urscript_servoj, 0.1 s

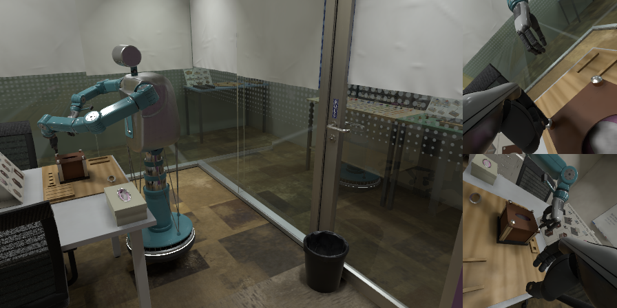R joints 74 76 -82 125 74 -46 6, 418 -249 951, 0 0 -100, 70 71 0, 30, tips 15 25 124, 24 69 126, 7 70 125. L joints 72 2 -65 52 85 -67 -51, 543 -56 907, 0 0 -100, -1 100 0, 0, tips 21 -44 80, 18 -45 123, 6 -44 75. Torso joints 325. Base. Camera 530 2005 1517, -45 -82 -34, -87 49 -2
servoj([1.2975, 1.3178, -1.4306, 2.1803, 1.2914, -0.7941, 0.1114]) # right
rq_move(175) # right
set_thumb([0.015, 0.025, 0.124]) # right
set_index([0.024, 0.069, 0.126]) # right
set_middle([0.007, 0.070, 0.125]) # right
servoj([1.2536, 0.0358, -1.1424, 0.9038, 1.4773, -1.1624, -0.8886]) # left
rq_move(255) # left
set_thumb([0.021, -0.044, 0.080]) # left
set_index([0.018, -0.045, 0.123]) # left
set_middle([0.006, -0.044, 0.075]) # left
set_torso([0.325])
set_base([0.000, 0.000, 0.0000])

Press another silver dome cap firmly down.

servoj([1.2986, 1.3161, -1.4299, 2.1787, 1.2931, -0.7957, 0.1107]) # right
set_thumb([0.015, 0.024, 0.124]) # right
servoj([1.2486, 0.0421, -1.1451, 0.9124, 1.4733, -1.1620, -0.8844]) # left
set_index([0.017, -0.048, 0.125]) # left
set_middle([0.006, -0.044, 0.074]) # left
